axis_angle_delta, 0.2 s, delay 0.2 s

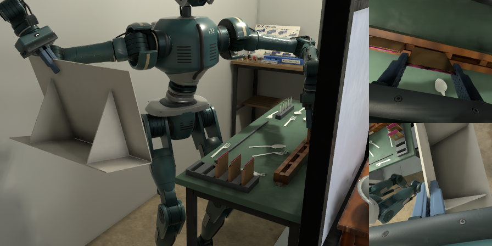R 259 -557 392, 37 46 -81, 47 -84 -26, 3. L 421 348 115, 8 5 -100, 49 -87 0, 72. Base. Camera 1429 -716 623, -84 42 -34, 45 89 -1

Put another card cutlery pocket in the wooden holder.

right position: 0.0 0.0 0.1; rotation: 0.56 -0.83 0.01 0.4; gripper: 0.0
left position: 0.1 -0.1 -0.4; rotation: 0.78 0.63 0.02 1.1; gripper: 6.7
